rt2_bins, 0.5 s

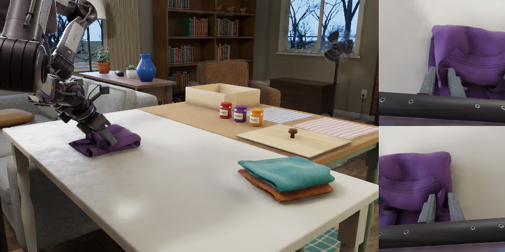R 266 -82 44, 61 11 -79, 7 -99 -9, 22. L 269 70 44, 61 -13 -78, -8 -99 10, 21. Base. Camera -202 -1057 367, 61 75 -26, 78 -63 0

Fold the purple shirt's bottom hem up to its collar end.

0 128 128 128 128 128 128 205 128 128 128 128 128 128 205 128 128 128
